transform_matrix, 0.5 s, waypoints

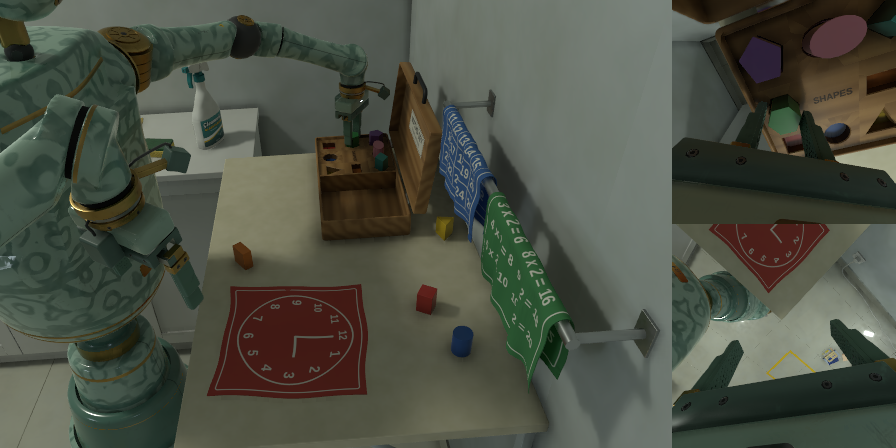R 320 -236 351, 6 17 -98, 94 -34 0, 110. L 408 661 72, -1 -1 -100, -27 -96 2, 42. Base. Camera 642 -684 805, -17 78 -60, 98 19 -4
right matrix: 0.340 0.939 0.056 0.320 0.924 -0.344 0.166 -0.236 0.175 -0.004 -0.985 0.351; gripper: 0.110
left matrix: 0.962 -0.272 -0.010 0.408 -0.272 -0.962 -0.013 0.661 -0.006 0.015 -1.000 0.072; gripper: 0.042
base: 0.000 0.000 0.000

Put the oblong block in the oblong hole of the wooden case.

right matrix: 0.340 0.939 0.056 0.320 0.924 -0.344 0.166 -0.236 0.175 -0.004 -0.984 0.351
left matrix: 0.962 -0.272 -0.009 0.400 -0.272 -0.962 -0.014 0.643 -0.005 0.016 -1.000 0.108
